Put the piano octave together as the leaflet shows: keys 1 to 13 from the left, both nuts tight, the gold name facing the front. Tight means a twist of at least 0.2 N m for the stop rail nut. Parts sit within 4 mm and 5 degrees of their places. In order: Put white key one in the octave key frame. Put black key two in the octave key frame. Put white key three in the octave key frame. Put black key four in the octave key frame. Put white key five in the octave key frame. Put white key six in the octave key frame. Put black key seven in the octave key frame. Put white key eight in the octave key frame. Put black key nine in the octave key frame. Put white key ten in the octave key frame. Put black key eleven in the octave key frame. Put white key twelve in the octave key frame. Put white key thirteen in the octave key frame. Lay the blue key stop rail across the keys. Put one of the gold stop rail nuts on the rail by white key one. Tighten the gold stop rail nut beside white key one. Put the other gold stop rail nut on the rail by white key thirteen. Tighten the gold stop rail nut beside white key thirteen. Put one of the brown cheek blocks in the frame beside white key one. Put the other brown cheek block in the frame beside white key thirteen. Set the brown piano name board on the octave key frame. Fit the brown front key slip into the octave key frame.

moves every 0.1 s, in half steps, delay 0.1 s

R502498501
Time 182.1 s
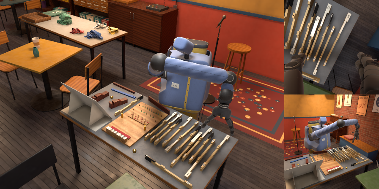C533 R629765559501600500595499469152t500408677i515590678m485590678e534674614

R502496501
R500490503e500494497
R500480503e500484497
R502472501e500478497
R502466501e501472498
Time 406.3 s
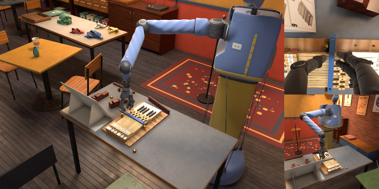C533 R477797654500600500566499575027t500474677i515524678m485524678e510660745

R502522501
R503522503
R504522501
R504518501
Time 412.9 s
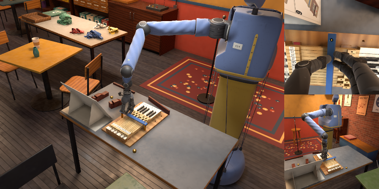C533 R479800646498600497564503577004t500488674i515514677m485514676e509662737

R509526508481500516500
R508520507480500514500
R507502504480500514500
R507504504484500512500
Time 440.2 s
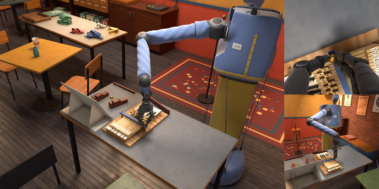C533 R514801618500600500410500457015t500481676i515520679m485518678e510676718

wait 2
R503496500500500500500t500506498i500494498m500496498
Rt500502499i500498499m500498499
Rt500499500i500501500m500501500
Rt500498500i500502500m500502500
Rt500497500i500503500m500503500
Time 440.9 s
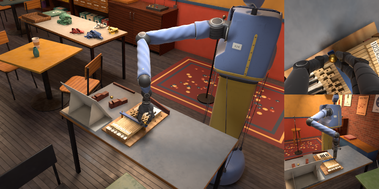C533 R514801618500600500405500470017t500480676i515520678m485519678e510677718

Rt500497500i500504500m500504500
hold
hold
R503498503499496502500t500499500
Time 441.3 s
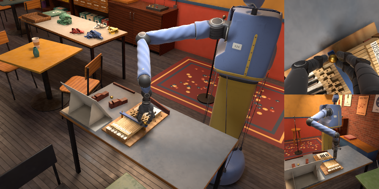C533 R514801618500600500405500470025t500476676i515524679m485523678e510677718

R503496503499470502500t500499500
R500494503500438500500t500499500i500500499
R500494503500420500500t500499500e498488493
R500496503500410500500i500499500
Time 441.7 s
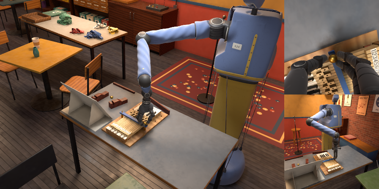C533 R514801618499600500411499455026t500476676i515525679m485524678e510676719

R502496501500406500500
R502496501502408501500
R499496502502406501500
R499498502500406500500e498486493
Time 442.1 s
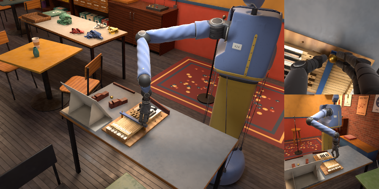C533 R513801618499600500468500405027t500475676i515524678m485524678e509674718

R500498500500406500500
R500494500500408500500
R502496501500408500500
R500496500500408500500
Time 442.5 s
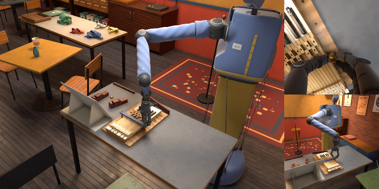C533 R513801618500600500539500408027t500475676i515524678m485524678e509671717

R501496498500406500500e499488489
R501496498500406500500
R503496497499408502500
R503498500502406501500
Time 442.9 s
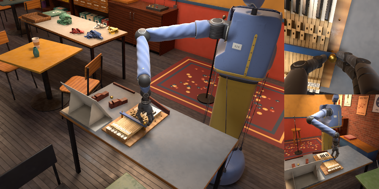C533 R512801618500600500590500456027t500475676i515524678m485524678e509669716

R503496500502406501500e499486489
R504496498500408500500
R504496498500408500500
R504496498500408500500
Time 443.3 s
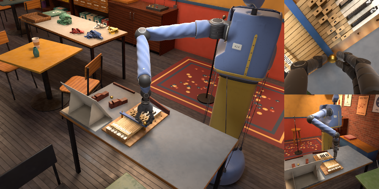C533 R512801617500600500596500526027t500475676i515524678m485524678e509666714

R504496498500406500500e501488487
R503496500500406500500
R504496498499408502500
R506498500500406500500e500490494
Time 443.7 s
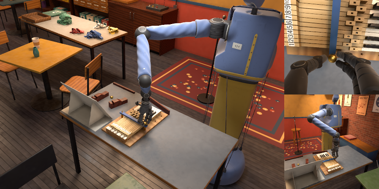C533 R512801617500600500562500578027t500475676i515524678m485524678e509663712

R506496502500404500500
R504494501500404500500e500486494
R504496501500404500500
R506496502500404500500
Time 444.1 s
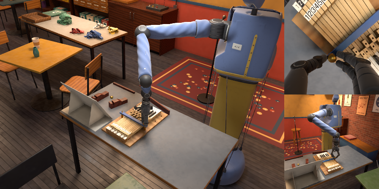C533 R513801617500600500494500600027t500475676i515524678m485524678e508661711

R505496504500404500500e501482490
R505496504500404500500
R506496502500406500500
R505498504500412500500
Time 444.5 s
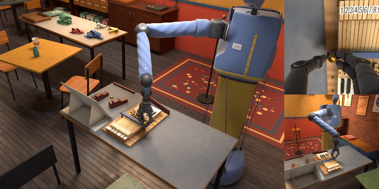C533 R513801617500600500422500562027t500475676i515524678m485524678e508657709

R502496501500434500500t500505500i500494500m500496500
R502498501500468500500
R503496500t500505500i500494500m500496500
Rt500499500i500499499m500496500
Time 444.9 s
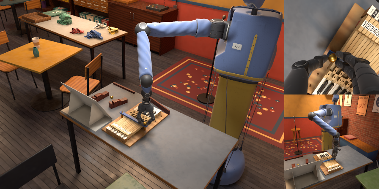C533 R514801618500600500402500520022t500477676i515521678m485522678e509655708

Rt500499500m500496500
Rm500495500
Rt500504499i500496499m500499499
Rt500507498i500493499m500497499
R503496500500516500500m500497498
R503496500500548500500t500506498i500493498m500496498e500506494
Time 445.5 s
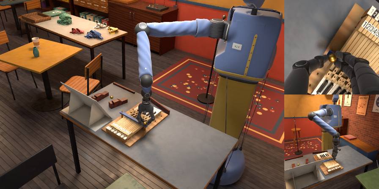C533 R514801618500600500402500519017t500479676i515520678m485518678e508655708

R503496500500572500500
R501496498499586502500t500507498
R501496498500592500500t500508497i500493497m500496498
R501496498500594500500t500509497i500492497m500495499
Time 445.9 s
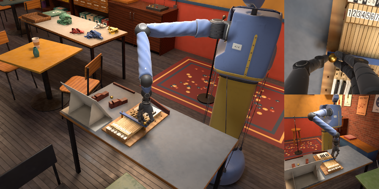C533 R513801617500600500423500564016t500479676i515519678m485517677e508657709

R501498498500594500500e500514500
R500496500500594500500
R500496500500594500500m500495498
R499496502500594500500
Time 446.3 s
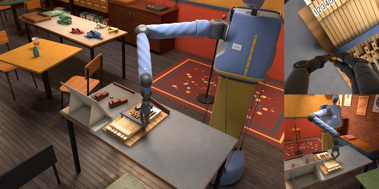C533 R513801617500600500484500599016t500480676i515519678m485517678e508660711

R499496502502594501500e502514501
R500496503502592501500
R500496503499594502500
R500496503499594502500e501514508
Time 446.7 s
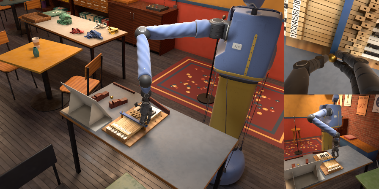C533 R513801617500600500545500589016t500480676i515519678m485517677e509664712

R499496504500592500500
R502496504500592500500
R502496504500592500500e500512506
R502496504500592500500
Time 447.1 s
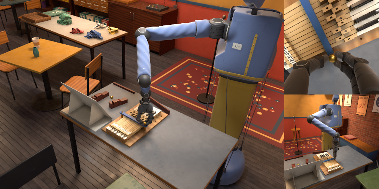C533 R512801617500600500596500528016t500480676i515519678m485517677e509667714

R503496505500594500500
R503496505500594500500
R503496505500592500500e502510501
R506496505500594500500
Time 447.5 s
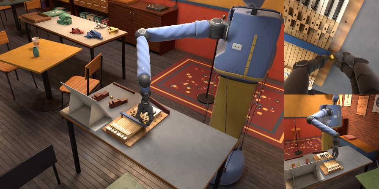C533 R512801617500600499594500467015t500480676i515519678m485517677e509669716

R505496504500594500500
R505496504500594500500
R507496504500594500500e501510498
R507496504500594500500e501510498
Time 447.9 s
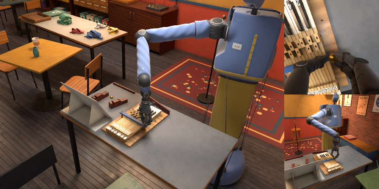C533 R512801618499600500541500409015t500480676i515519678m485517677e509672717

R507496501500594500500e502512501
R507496501500592500500
R507496501500592500500
R507496501498594499500e502510501
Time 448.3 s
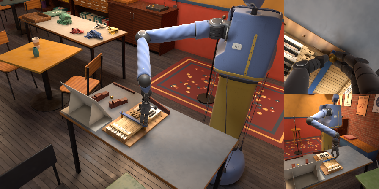C533 R513801618499600500471500404015t500480676i515519678m485517677e509674718

R506496500498592499500i500491497m500495499
R506496500500588500500
R506496500500582500500
R504496498500560500500
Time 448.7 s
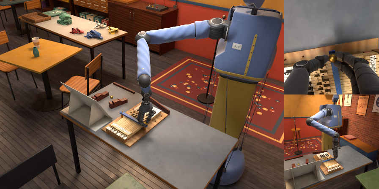C533 R513801618500600500416499446015t500480676i515519678m485518678e510676719

R504496498500526500500
Rt500507497m500497499
Rt500505498i500493498m500498500
hold
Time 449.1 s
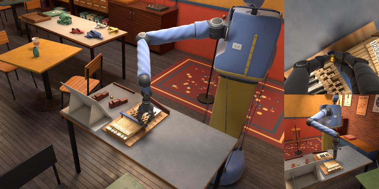C533 R514801618500600500404500471016t500480676i515519678m485518678e510677719

Rt500503499i500497499m500499500
Rt500501500i500500499m500500499
Rt500499500i500502500m500501500
Rt500497500i500503500m500503500
Rt500496500i500504500m500504500
Ri500503500
hold
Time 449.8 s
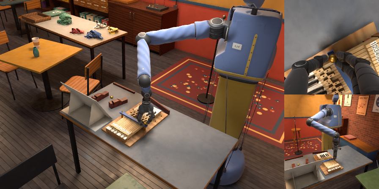C533 R514801618500600500404500471024t500476677i515523678m485522678e510677718

Rm500501500
R503496503500478500500m500501500
R502496504500446500500t500499500e498490496
R500494503500424500500m500501500
R502494501500412500500
